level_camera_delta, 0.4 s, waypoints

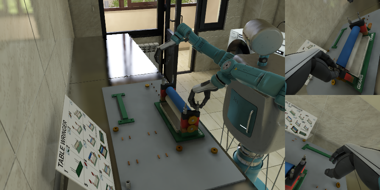R 112 460 1183, -12 96 -25, -99 -14 -4, 29, tips 15 25 125, 21 68 125, 4 69 125. L 243 526 806, -4 100 0, 96 4 -27, 11, tips 15 -34 124, 21 -60 125, 4 -60 125. Base. Camera 713, -1 50 87, 100 2 0

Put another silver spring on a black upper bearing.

R500500500500500500499t500500500i500499500m500500499 L500508500500500500489t500494498i500503499m500504499
